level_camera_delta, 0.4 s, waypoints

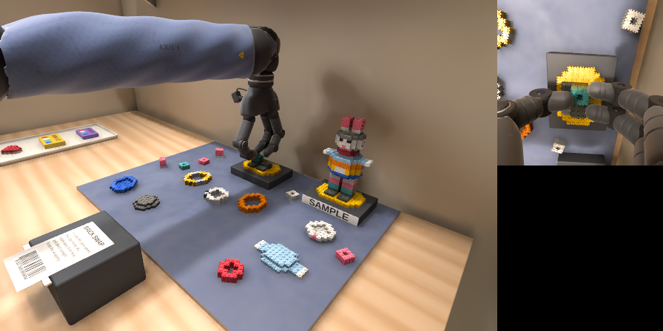R 29 295 680, 0 100 -1, 68 1 74, 15, tips 0 -20 158, 15 18 160, -15 18 160. Base. Camera 356, 1 43 90, 100 -2 0

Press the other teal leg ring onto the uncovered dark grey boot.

R450484507500506499504t500498500i500502500m500502500 B500500500
